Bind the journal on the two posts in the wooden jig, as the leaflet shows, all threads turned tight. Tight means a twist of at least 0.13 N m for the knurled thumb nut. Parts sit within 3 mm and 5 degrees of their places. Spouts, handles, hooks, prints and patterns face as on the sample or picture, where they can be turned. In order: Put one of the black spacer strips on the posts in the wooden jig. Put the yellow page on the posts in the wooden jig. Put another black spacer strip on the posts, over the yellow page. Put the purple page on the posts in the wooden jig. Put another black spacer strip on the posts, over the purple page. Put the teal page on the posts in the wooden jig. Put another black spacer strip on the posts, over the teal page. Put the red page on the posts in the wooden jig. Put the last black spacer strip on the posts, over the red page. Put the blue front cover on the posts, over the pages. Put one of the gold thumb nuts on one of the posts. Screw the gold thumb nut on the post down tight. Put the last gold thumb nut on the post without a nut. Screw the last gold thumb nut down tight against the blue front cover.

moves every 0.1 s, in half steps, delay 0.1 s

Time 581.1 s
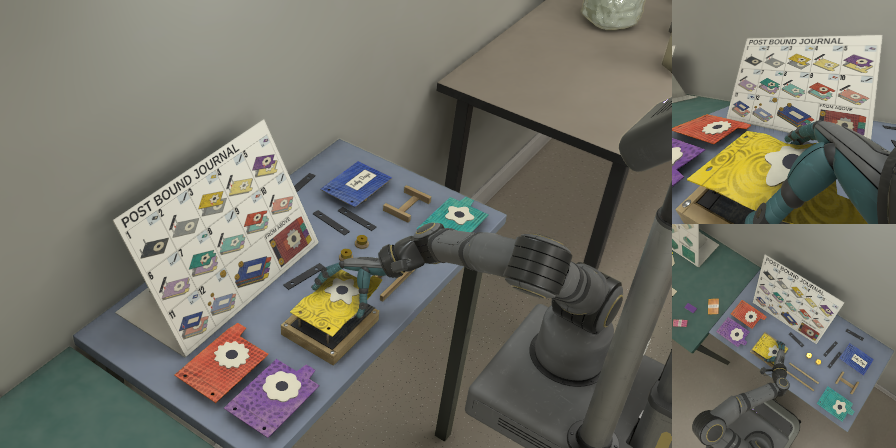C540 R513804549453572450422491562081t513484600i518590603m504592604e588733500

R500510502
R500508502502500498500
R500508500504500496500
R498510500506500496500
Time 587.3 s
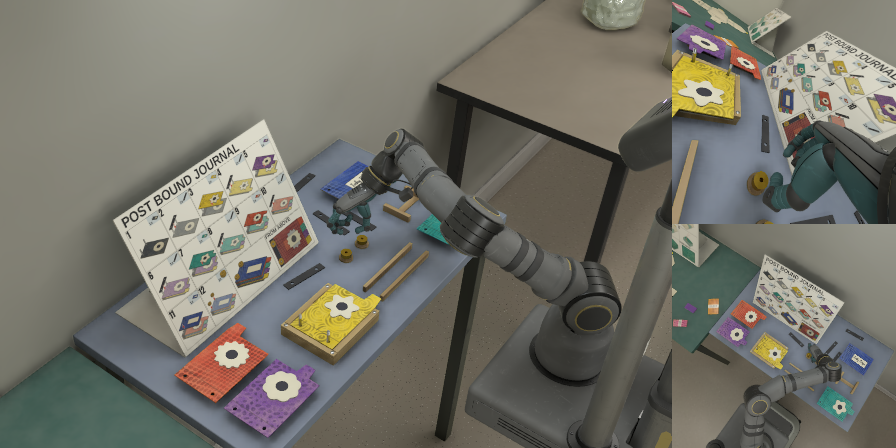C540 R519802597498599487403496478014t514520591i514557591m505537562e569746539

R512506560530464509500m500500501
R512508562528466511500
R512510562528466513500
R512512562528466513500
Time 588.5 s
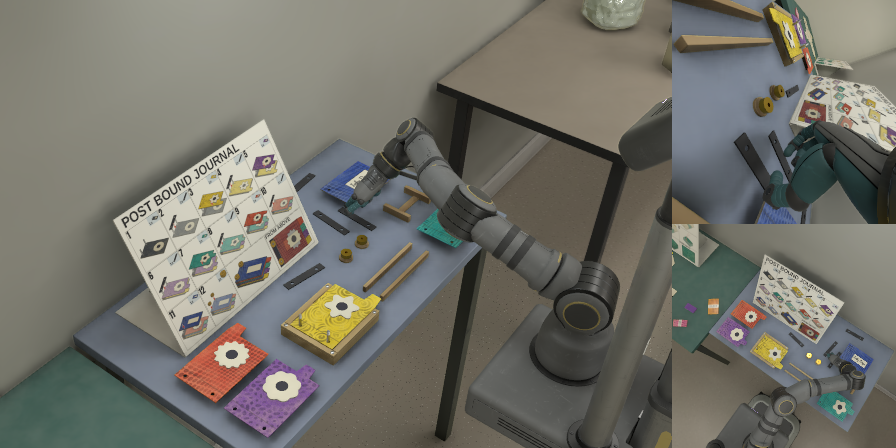C540 R524813628470591528432500426014t515521591i514558591m505537562e571758561

hold
hold
hold
R500510500
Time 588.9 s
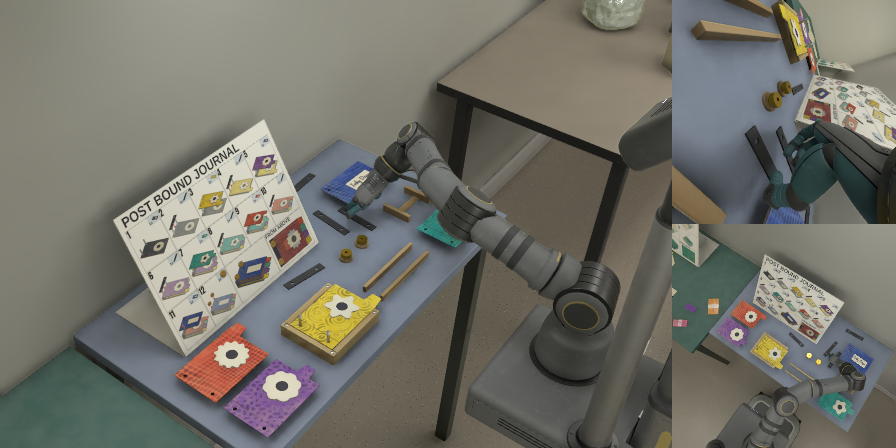C540 R524815629469591528433500426014t515521591i514558591m505537562e571759563

R500520500
R500522500
R500518500
hold
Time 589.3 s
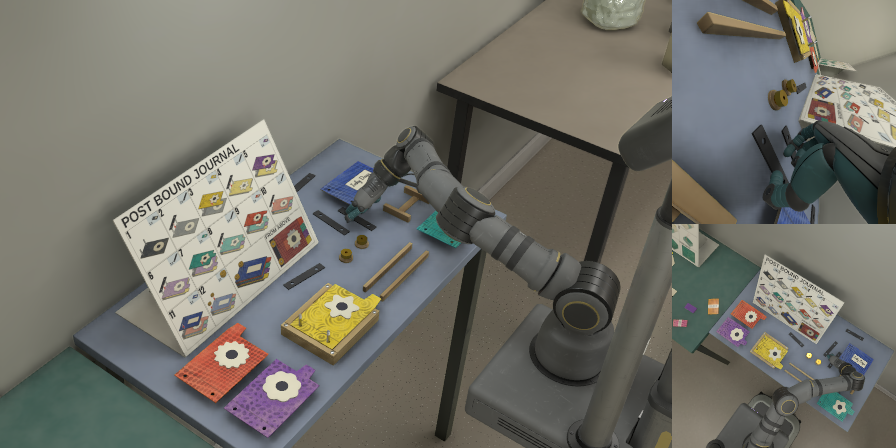C540 R524818629469591528433500426014t515521591i514558591m505537562e571760563

hold
hold
Rt500505500i500495500
R500500500
hold
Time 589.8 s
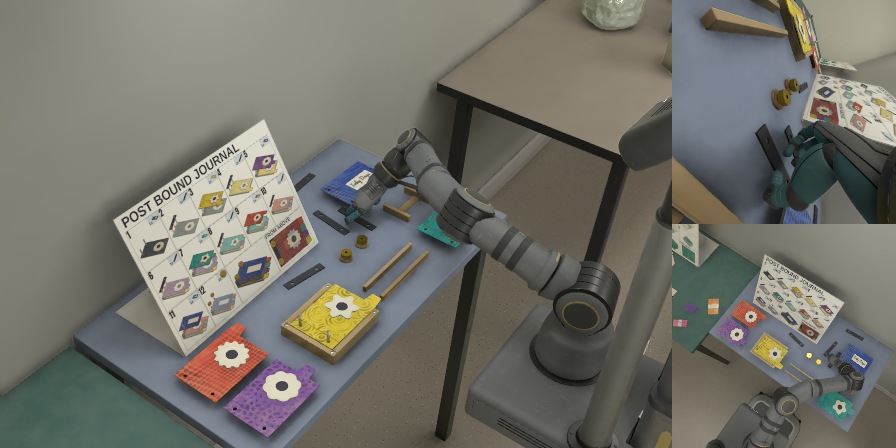C540 R524819629469591528433500426013t515521591i514558591m505537562e571761563

Ri501495500
hold
R502500502t500501500i501495500
Rt500498500i500499500
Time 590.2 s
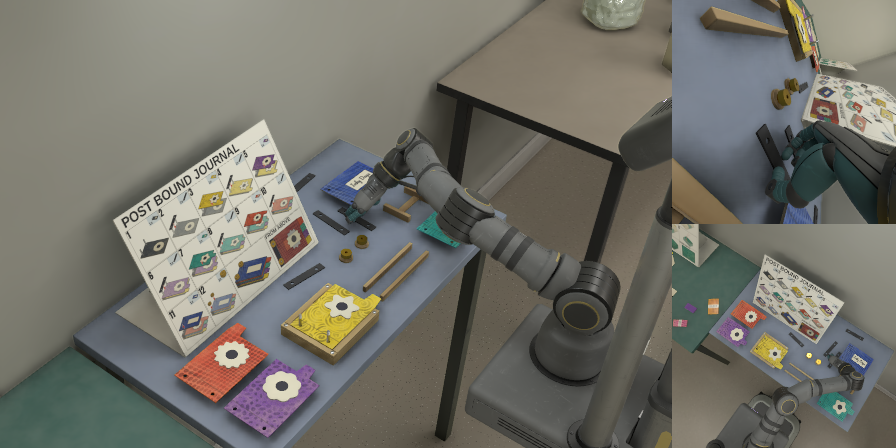C540 R524819629469591528433500426005t515526591i515551592m505537562e571761563

Rt500502498i500498498m500500499
Rt501505497i501495497m500500497
R500500500t501507497i501494497
Rm500500497
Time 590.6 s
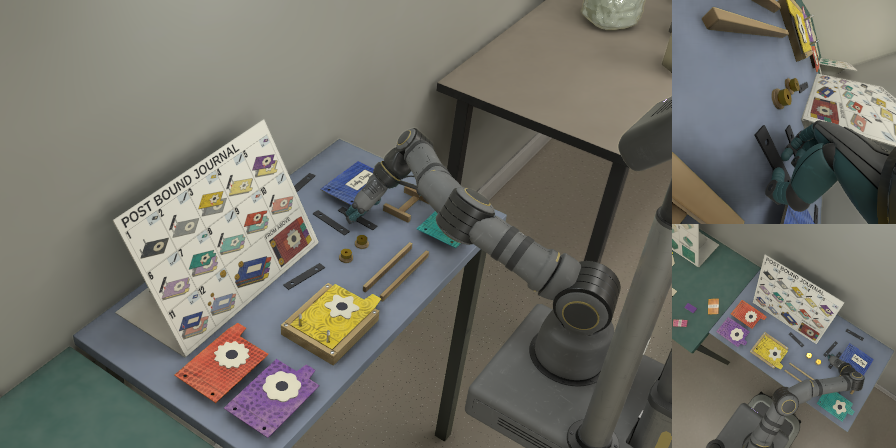C540 R524819629469591528433500426006t514525590i515550591m505537561e571761563

Rt501508497i501492497m500500497
hold
Rm500500497
R498496498
R496488496
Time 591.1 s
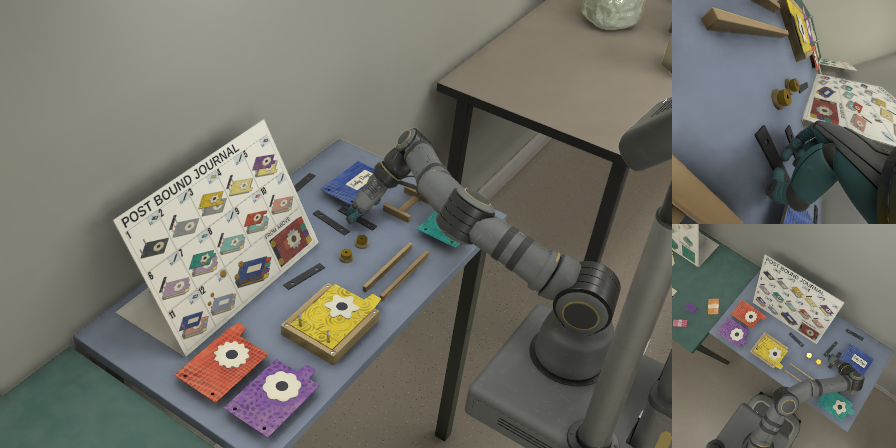C540 R524819629469591528433500426006t515525591i515550592m506537557e571761563

R496486494m500500498
R498488496
hold
Rm500501498
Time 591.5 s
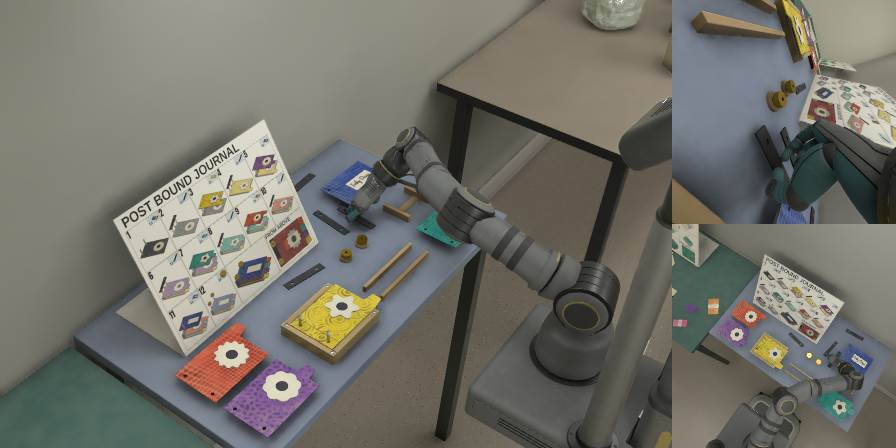C540 R523817628469591528433500426006t515525591i515550592m506537555e571760562

hold
hold
R500482494
R495464480
R488448452500498500500e488466452
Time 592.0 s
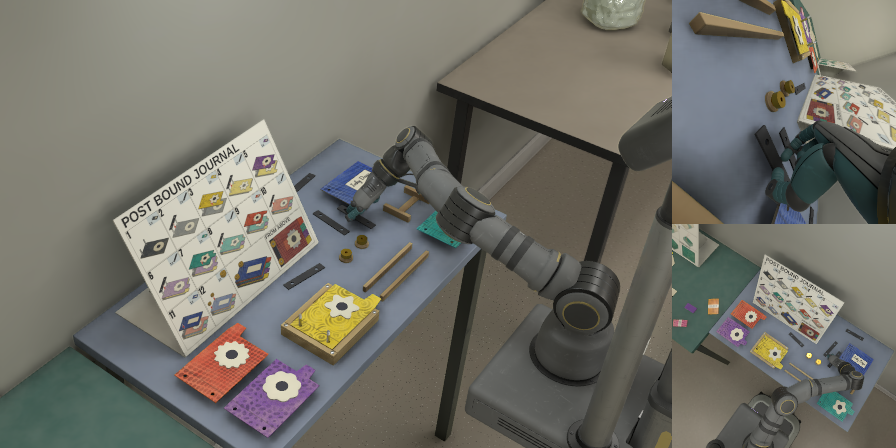C540 R523816628469591528433500426006t515525591i515550592m506538553e571759562

R479446425e484458427
R475454399500496498500e483454407
R472462383498496498500e489452396
R470472377498496498500e494456394
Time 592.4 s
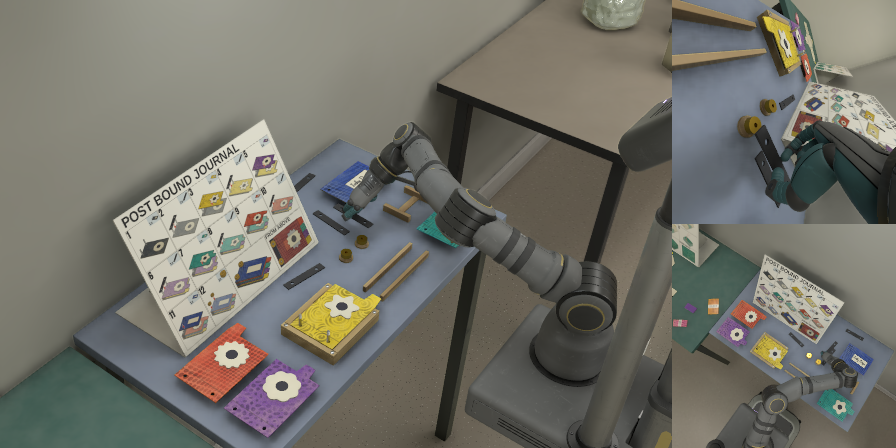C540 R520808617469591528434500425006t515525591i515550592m506538553e569752550

R470480375498496498500e502460394
R468484373498496498500e511466398
R468488373498496498500e519470401
R470490373498496498500e523476405
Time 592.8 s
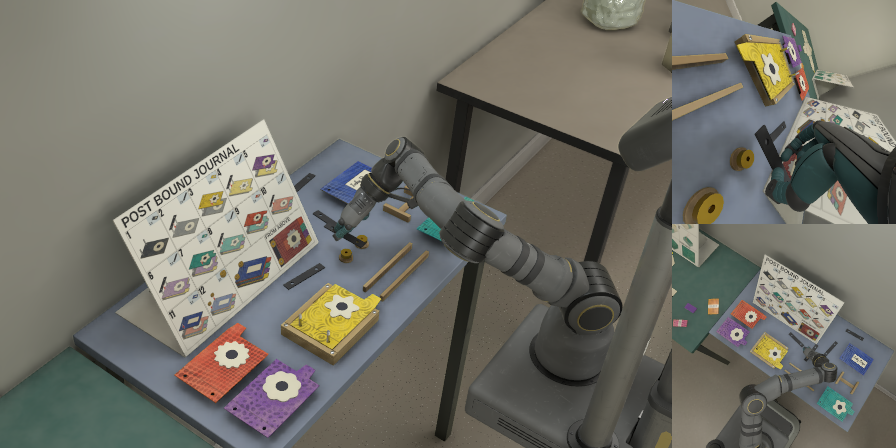C540 R515804595469591527436500424006t515525591i515550592m506538553e569745531

R470492373498496498500e527480409
R470494373498496498500e531484413
R468496373498496498500e535488419
R468498373498494498500e537490425
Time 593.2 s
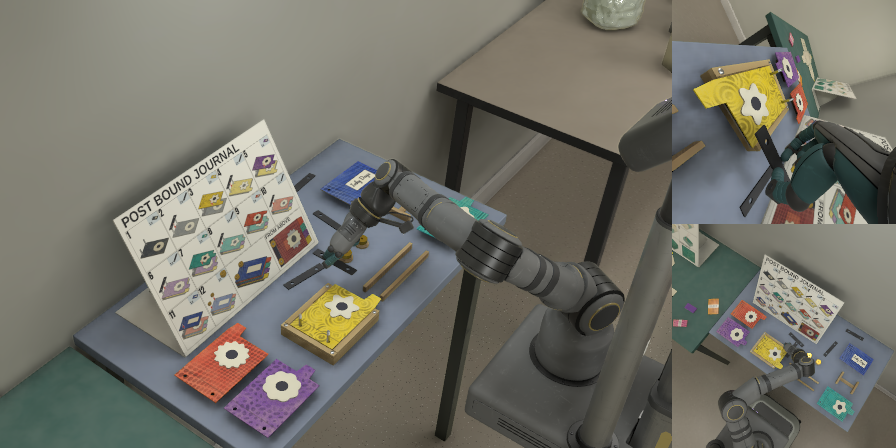C540 R510802572469592525437500422006t515525591i515550592m506538553e574741515

R468498375e538494431
R470500381e536498437
R472502391498496500500e534502445
R479504411e527504457
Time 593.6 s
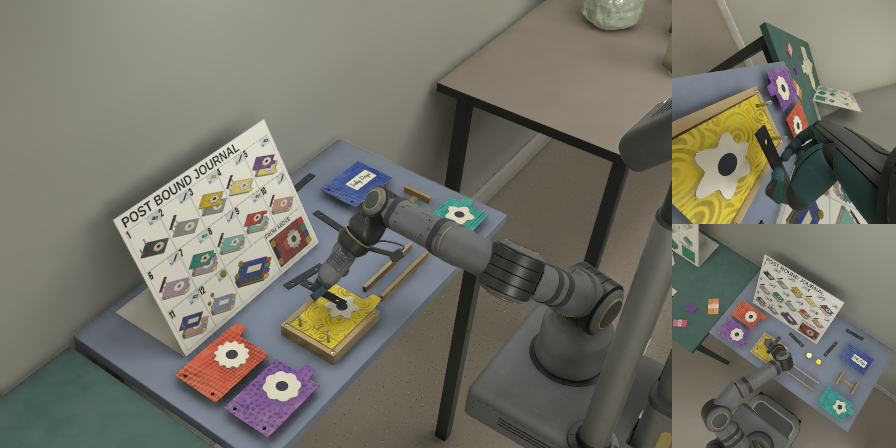C540 R504802549469592524439500421006t515525591i515550592m506538553e580740502

R484504435
R491504462
hold
R500500498
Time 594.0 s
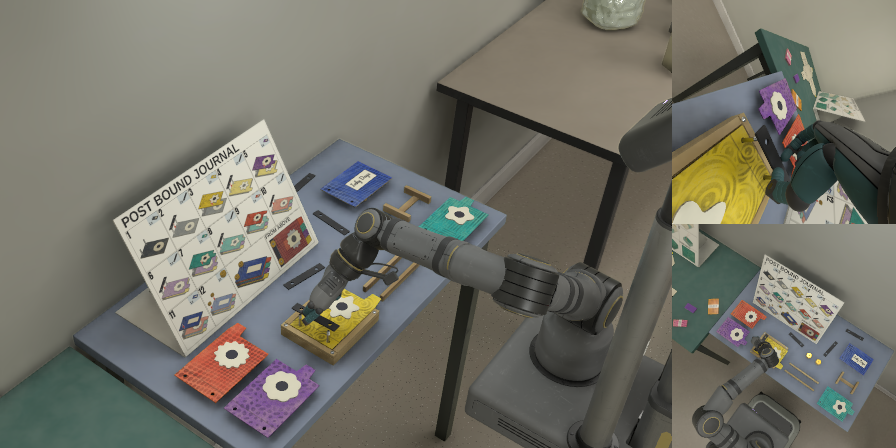C540 R501803536469592523440500420006t515525591i515550592m506538553e584740496

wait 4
R500498504
hold
hold
hold
R500502502502502502500
R500506502504502506500
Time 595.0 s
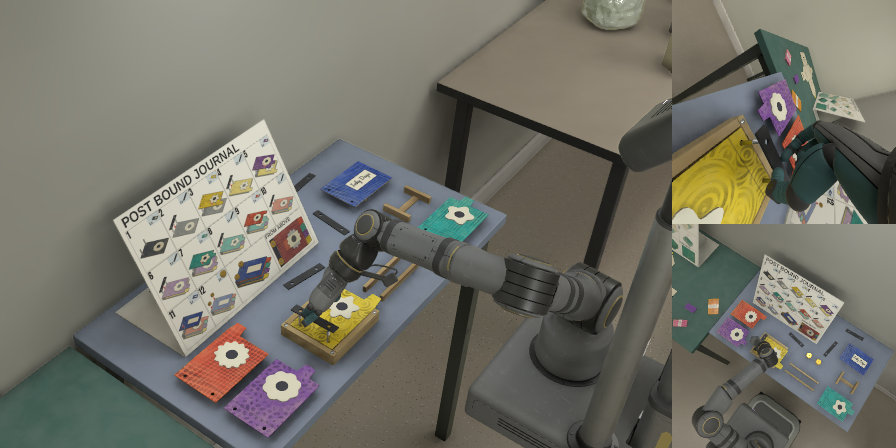C540 R501803536469592523440500420006t515525591i515550592m506538553e584740496

R500508502
R500508502
R500508502t500508496i502492495
R502508502
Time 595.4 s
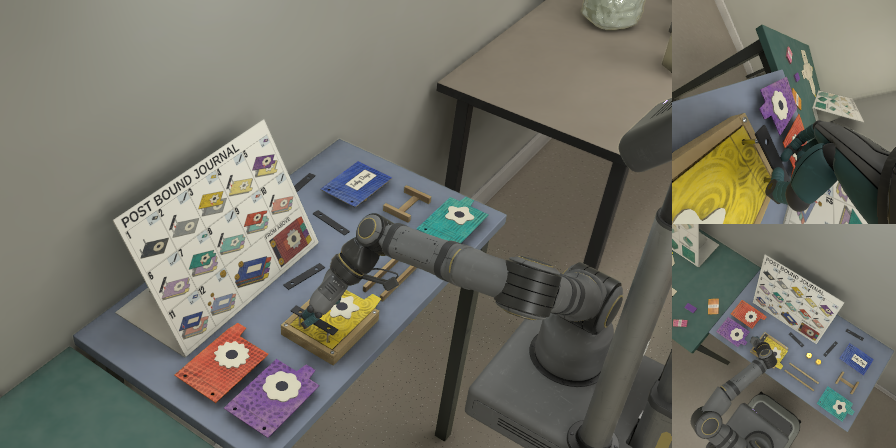C540 R501804536467591525440500420006t515525591i515550592m506538553e585741495

R502508502
R502508502
hold
hold
